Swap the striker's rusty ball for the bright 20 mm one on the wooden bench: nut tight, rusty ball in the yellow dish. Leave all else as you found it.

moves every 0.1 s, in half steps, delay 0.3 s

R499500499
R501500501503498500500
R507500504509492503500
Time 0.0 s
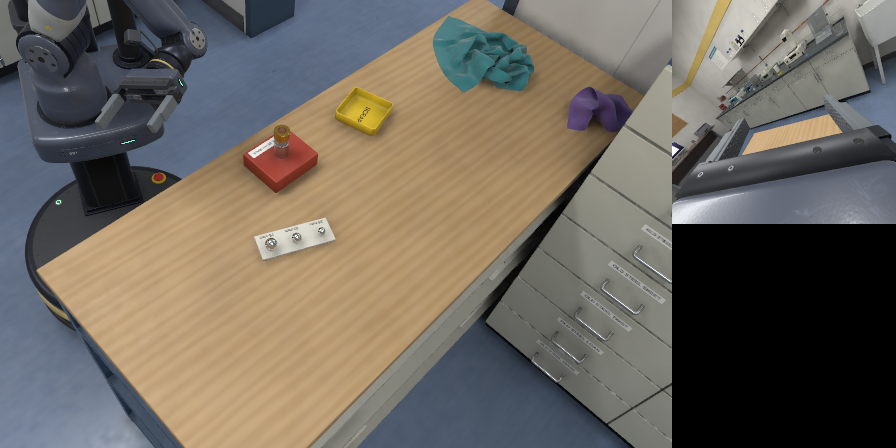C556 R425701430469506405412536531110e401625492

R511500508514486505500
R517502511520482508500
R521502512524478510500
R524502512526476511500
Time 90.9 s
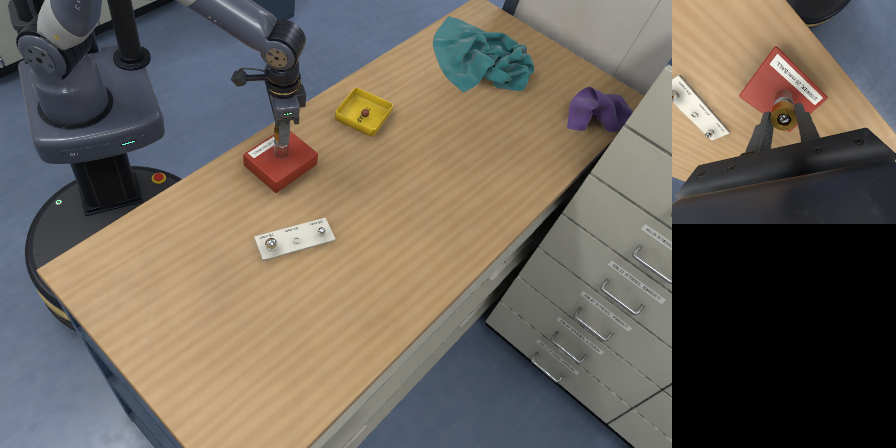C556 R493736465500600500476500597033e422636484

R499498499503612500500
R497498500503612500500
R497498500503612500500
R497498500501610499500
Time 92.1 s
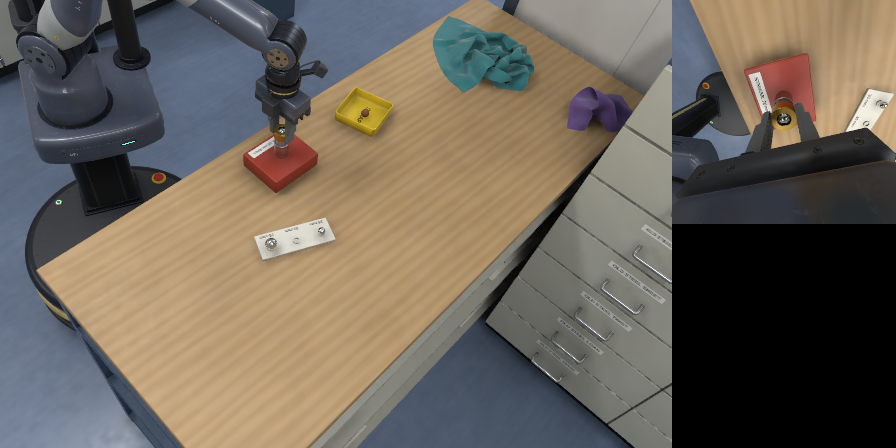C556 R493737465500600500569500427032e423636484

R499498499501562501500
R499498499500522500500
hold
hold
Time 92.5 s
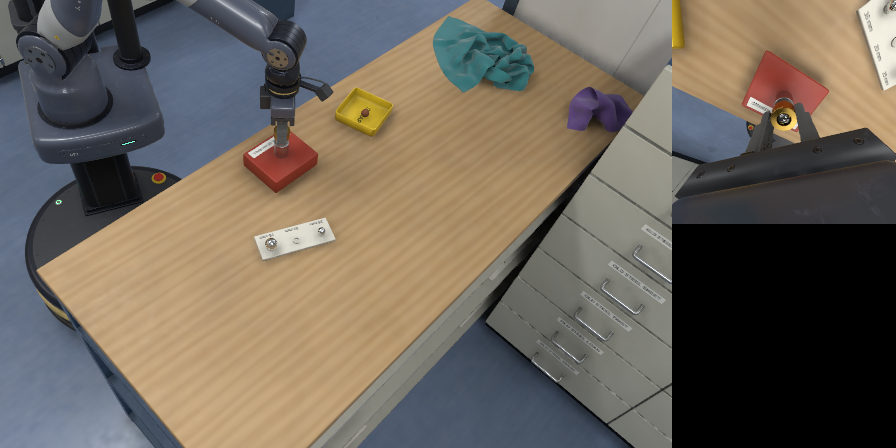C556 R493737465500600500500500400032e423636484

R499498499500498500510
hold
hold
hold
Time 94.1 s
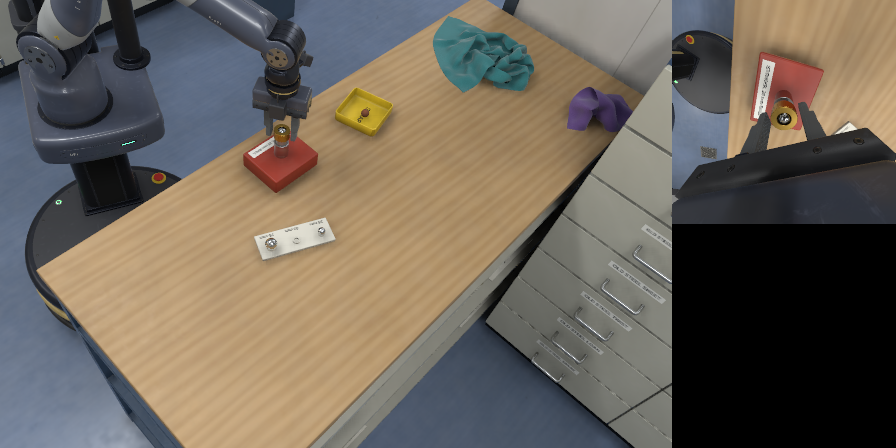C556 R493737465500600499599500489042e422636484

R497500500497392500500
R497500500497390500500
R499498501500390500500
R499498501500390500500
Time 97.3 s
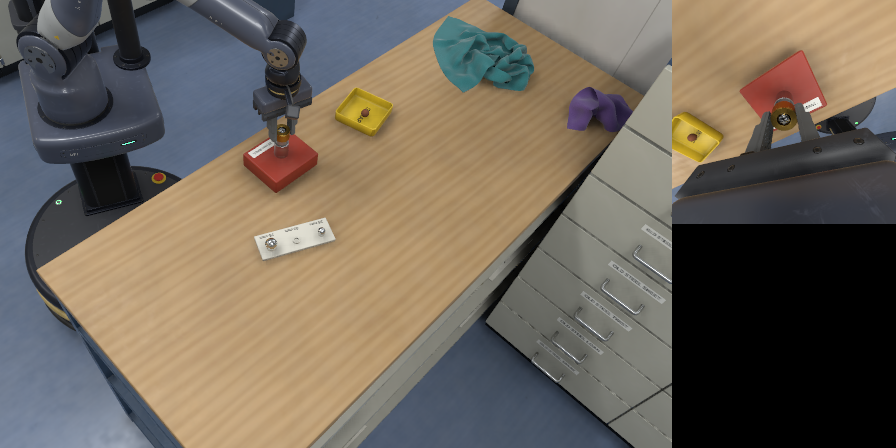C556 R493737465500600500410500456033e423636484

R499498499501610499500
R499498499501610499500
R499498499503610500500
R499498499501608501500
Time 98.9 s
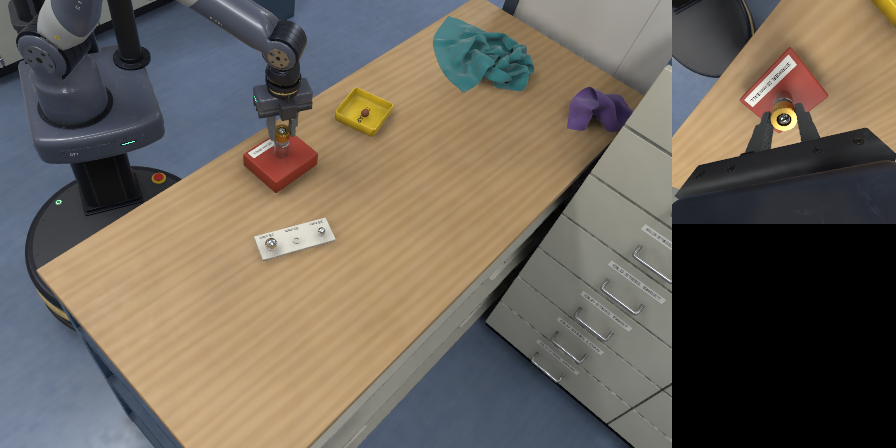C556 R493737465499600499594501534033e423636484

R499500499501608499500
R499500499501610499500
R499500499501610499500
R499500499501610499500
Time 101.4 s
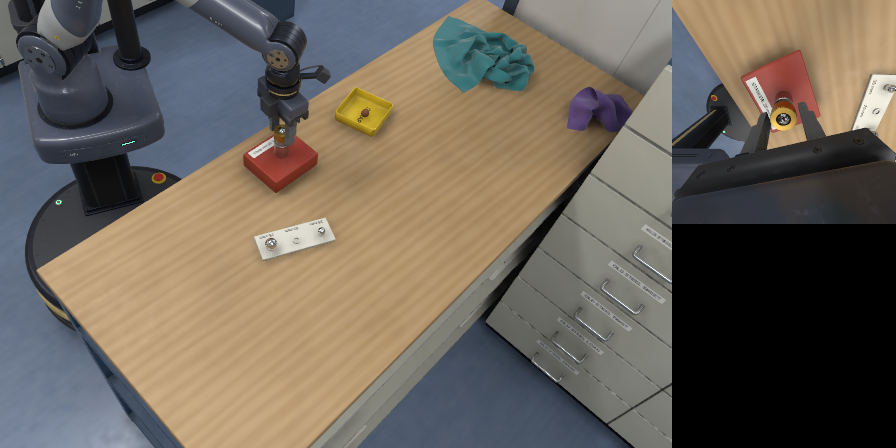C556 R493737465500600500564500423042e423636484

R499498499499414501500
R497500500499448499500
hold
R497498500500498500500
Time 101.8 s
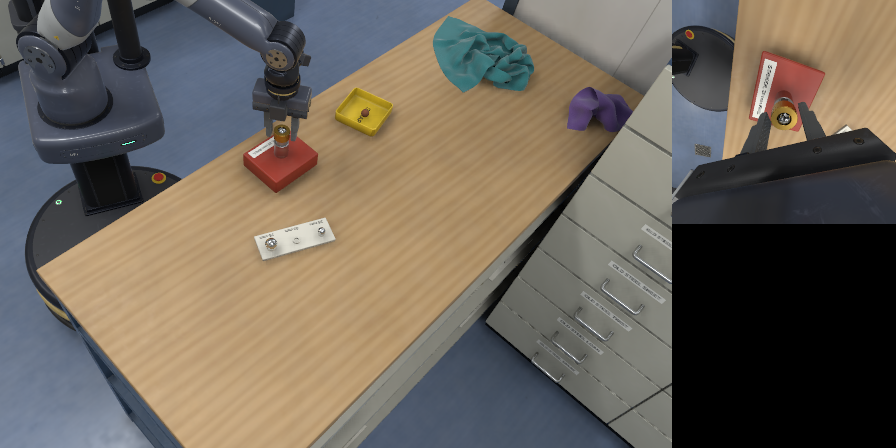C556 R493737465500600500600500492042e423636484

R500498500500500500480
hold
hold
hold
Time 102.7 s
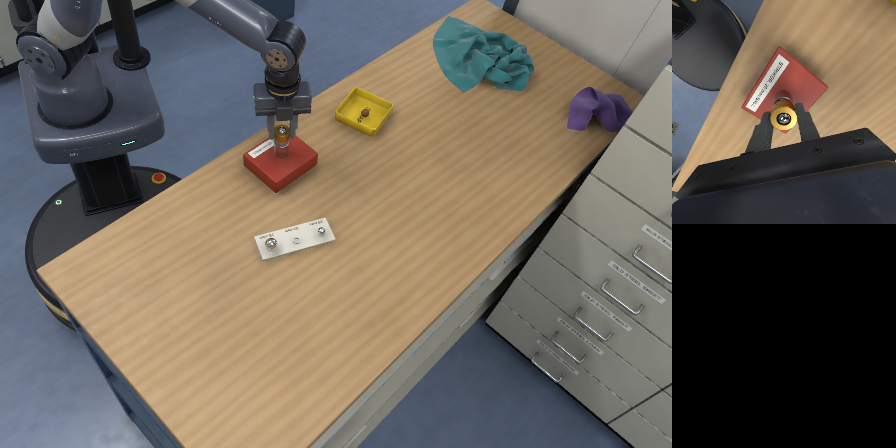C556 R493737465500600500599500516033e422636484

R497500500501608501500
R497500500503610500500
R497500500503610500500
R499498499501610501500
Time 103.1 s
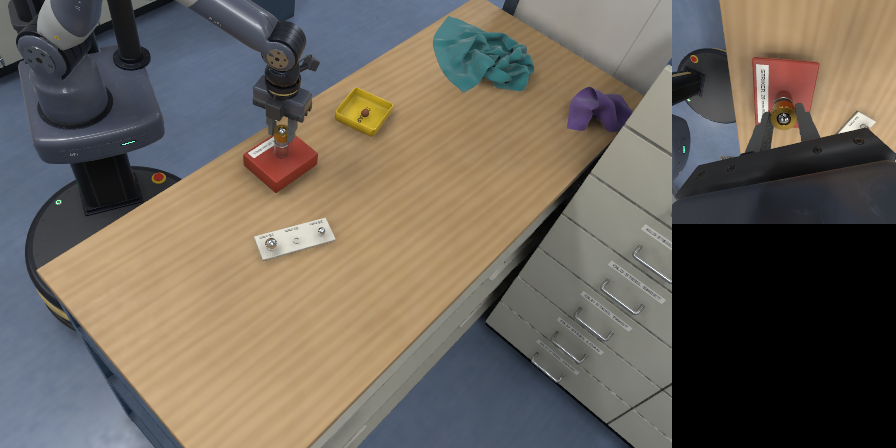C556 R493737465500600500587500452033e423636484

R499498499501602501500
R500498500501574499500
R499498499500542500500
R499498499500518500500
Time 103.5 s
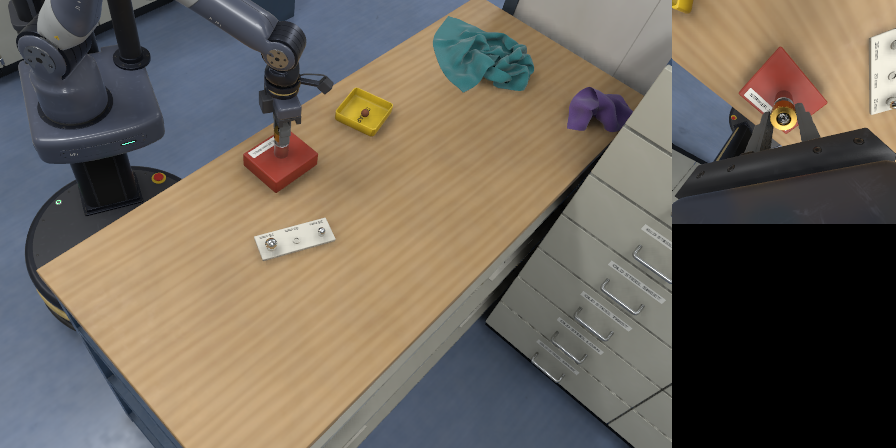C556 R493737465499600500524500403033e423636484

hold
hold
R499498499500502500513
hold
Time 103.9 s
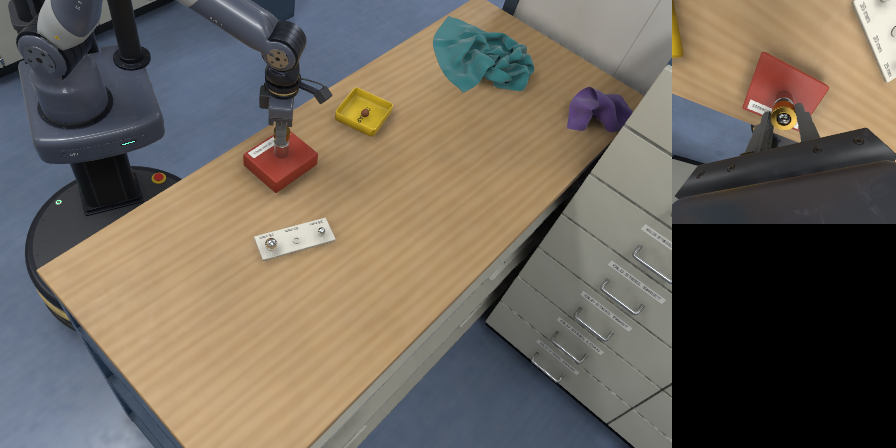C556 R493737465500600500497500400033e423636484

hold
hold
R499496501501500499514
R499484501500500497500
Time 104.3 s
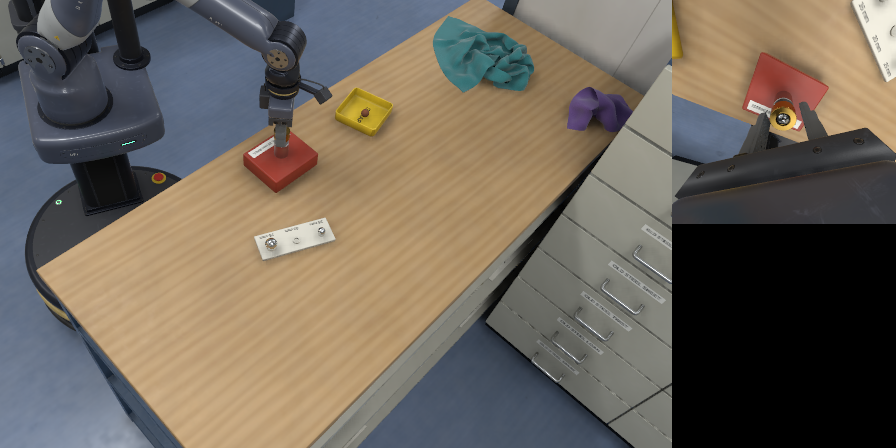C556 R493737465499600500497500400045e423636484

R497468500500500494500
R496456499500496483500
R494452500498492470500
R490452502499492463500
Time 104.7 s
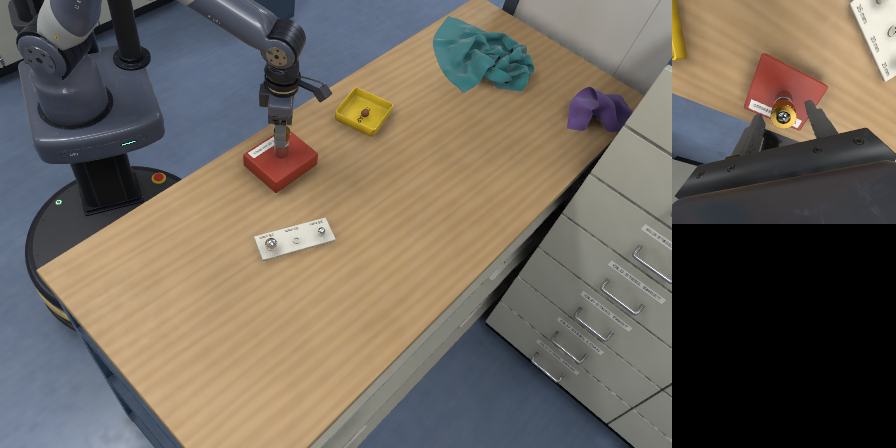C556 R493735465501600500497500400060e422635484

R483454503501492462500
R475456503501492462500
R469458506502492463500
R465464508502492463500
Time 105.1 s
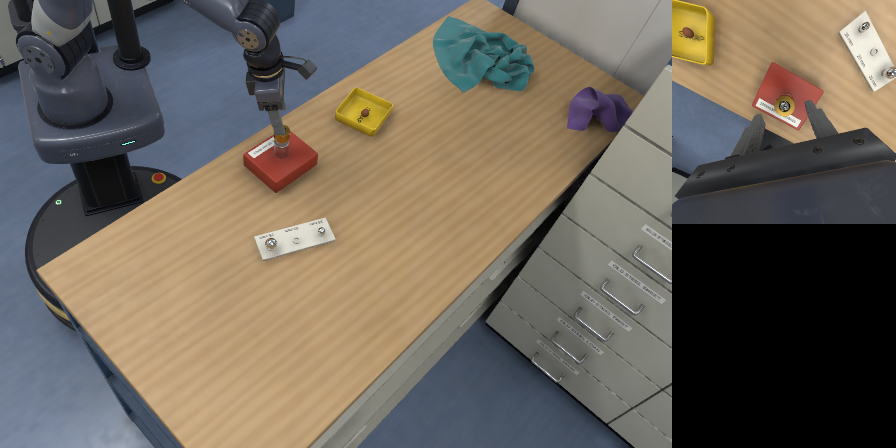C556 R492726465520598500501500400060e409629486

R462470508502492463500
R458474509502492463500
R456480508504492465500
R459484508504492467500
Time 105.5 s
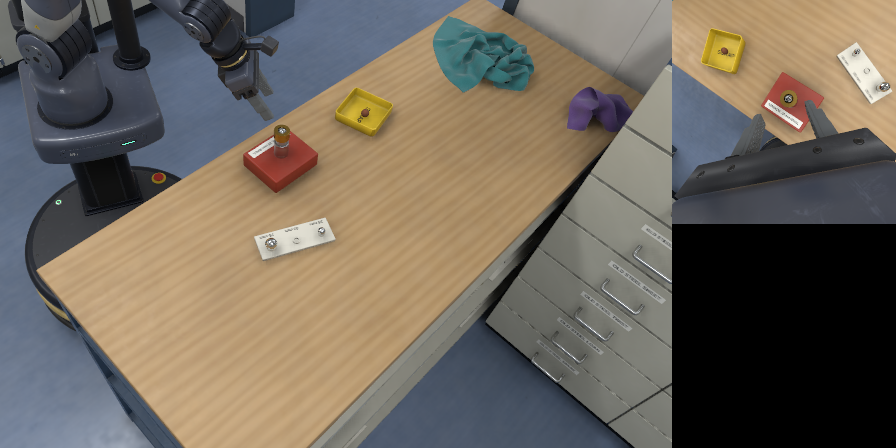C556 R485717467550587504508500400060e391623490

R466486506504492473500
R476492505503494480500
R483494503501496487500
R490498502501498493500
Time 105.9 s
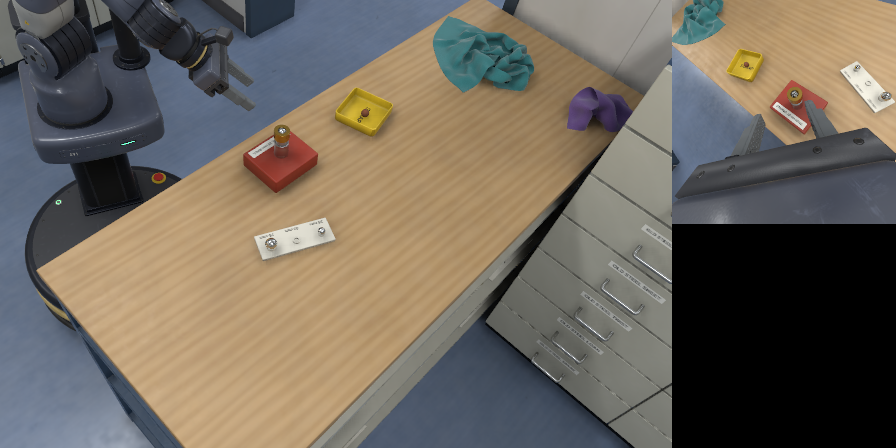C556 R476713470570571510514500401060e377621495

R497498500500500497500
hold
hold
hold
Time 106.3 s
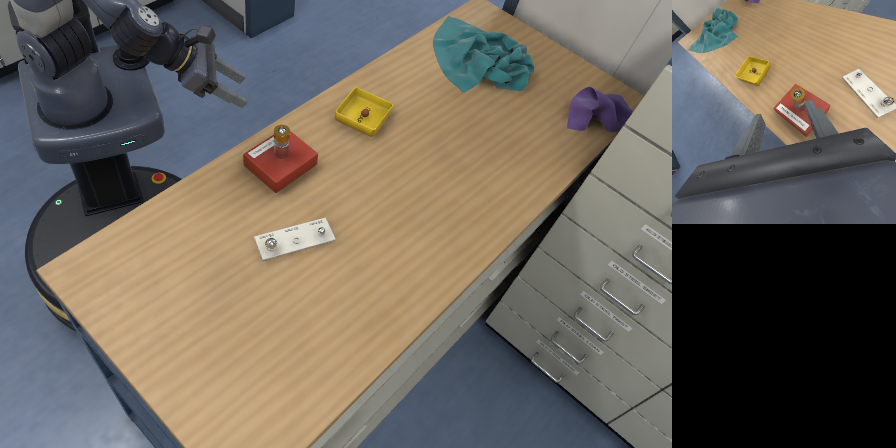C556 R473712470576564513517500401060e373621497

hold
hold
R499502499
hold
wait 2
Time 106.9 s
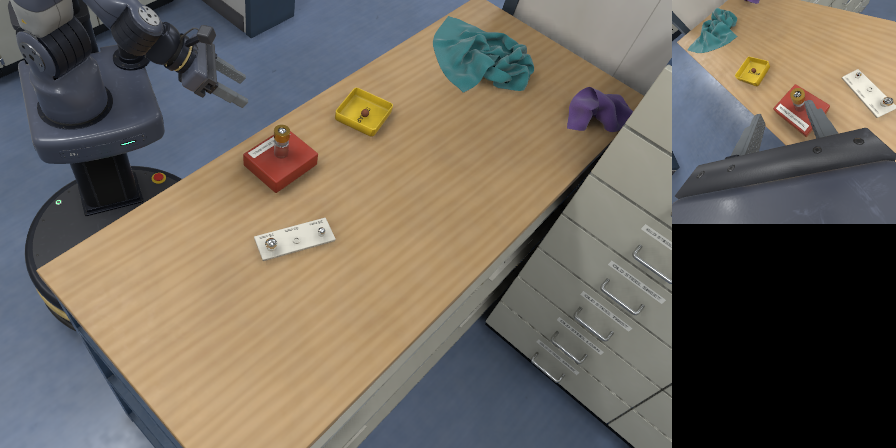C556 R474712470575564512516500401060e373621497

hold
hold
hold
hold
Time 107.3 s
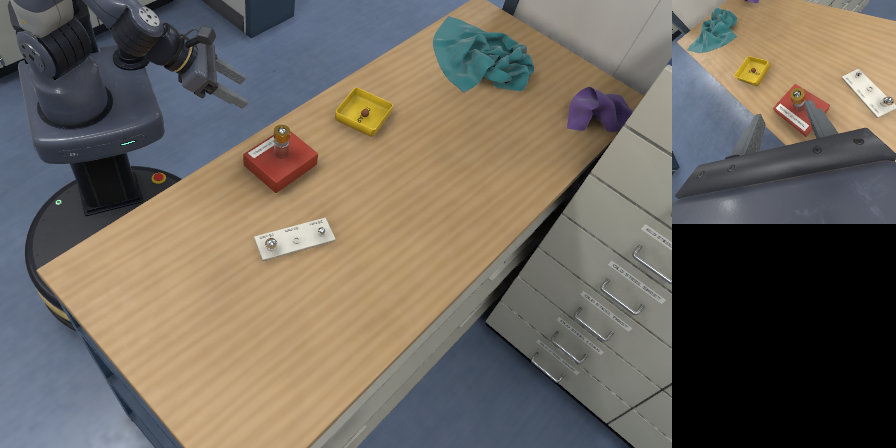C556 R474712470575564512516500401060e374621497

hold
hold
hold
hold
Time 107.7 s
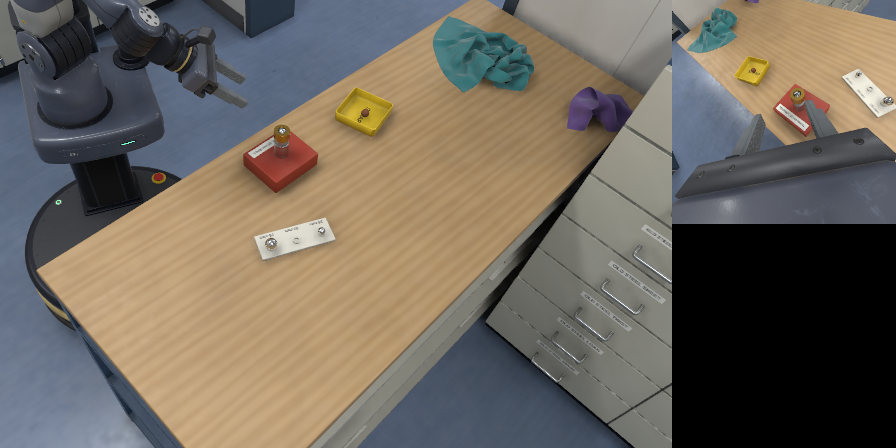C556 R474712470575564512516500401060e374621497

done
